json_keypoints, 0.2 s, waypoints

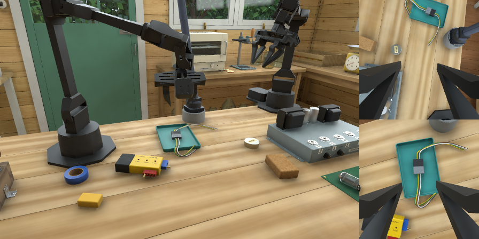R 174 -170 956, -32 14 -94, 36 93 1, 49. L 205 136 1070, -9 -39 -92, -100 6 7, 52. Camera 807 -508 1203, -81 44 -39, 47 88 1
{"right": {"points": [212.8, -186.1, 1068.9, 161.9, -202.2, 956.0, 187.0, -137.4, 956.7]}, "left": {"points": [215.7, 183.2, 1179.5, 169.4, 138.2, 1072.0, 241.6, 133.7, 1067.3]}}

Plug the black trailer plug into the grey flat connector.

{"done": true}
